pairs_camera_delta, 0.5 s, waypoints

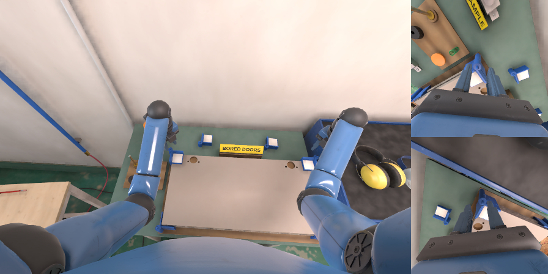R 486 60 822, 0 54 84, 53 71 -46, 35. L -158 32 845, 0 54 84, 71 -60 38, 35. Base. Head 0 57. Camera 1703, 0 -54 -84

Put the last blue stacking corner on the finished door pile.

R: position x=-37 y=-15 z=+8 rotation rx=+0.0 ry=+19.2 rz=+29.6 grip=+4 | L: position x=+27 y=-15 z=+5 rotation rx=-0.1 ry=-9.6 rz=-15.7 grip=+4 | base forward=+0 left=+0 turn_left=+0.0
